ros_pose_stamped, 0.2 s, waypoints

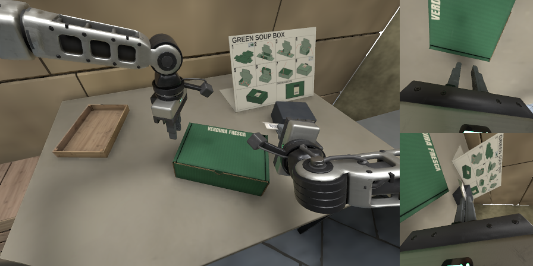R 461 -130 174, 93 -1 -37, 37 0 93, 0. L 440 147 139, 0 0 -100, -100 5 0, 25. Base. Head 11 46. Camera 119 15 479, 68 13 -72, 19 -98 0
right_pose: {position: {x: 0.4613, y: -0.1299, z: 0.1744}, orientation: {x: 0.587, y: 0.584, z: 0.395, w: 0.398}}
right_gripper: {position: 0.0001}
left_pose: {position: {x: 0.4396, y: 0.1475, z: 0.1390}, orientation: {x: -0.689, y: 0.725, z: 0.002, w: 0.000}}
left_gripper: {position: 0.0246}
base: {forward: 0.0000, left: 0.0000, turn_left: 0.000}
head: {pan: 0.190, tilt: 0.799}

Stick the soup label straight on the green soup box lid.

right_pose: {position: {x: 0.4362, y: -0.0845, z: 0.1770}, orientation: {x: 0.606, y: 0.582, z: 0.375, w: 0.391}}
right_gripper: {position: 0.0000}
left_pose: {position: {x: 0.4396, y: 0.1476, z: 0.1385}, orientation: {x: -0.689, y: 0.725, z: 0.001, w: 0.000}}
head: {pan: 0.189, tilt: 0.796}
